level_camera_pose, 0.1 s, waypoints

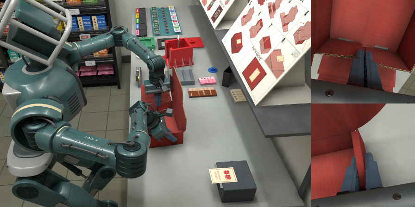R 41 848 837, 61 79 10, 15 0 -99, 9. L -19 824 1036, 0 100 0, -99 0 -15, 2. Base. Camera 889, -2 62 78, 100 4 0
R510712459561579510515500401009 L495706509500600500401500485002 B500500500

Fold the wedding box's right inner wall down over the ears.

R511713459560579510515500401006 L495709510499600501401499484008
